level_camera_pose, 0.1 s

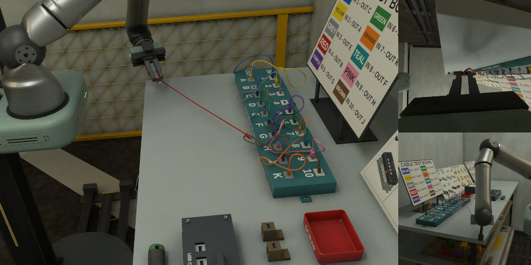R -168 598 1238, 34 46 -82, 92 0 38, 14. Camera 656, -3 55 83, 100 5 0
R458650559534546418592500538014

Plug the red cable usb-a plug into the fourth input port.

R460645558534549420591504541010
